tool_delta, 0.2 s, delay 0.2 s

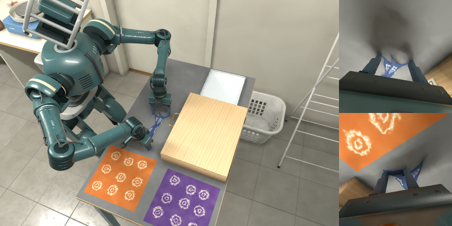R -168 1077 637, 11 98 14, -78 0 63, 43. L -96 1077 828, -2 98 -18, 99 -1 -17, 73. Base. Camera 1091, -4 79 61, 100 5 0

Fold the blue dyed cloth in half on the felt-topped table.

R510504521495501494504 L505500522501501500501 B500500500
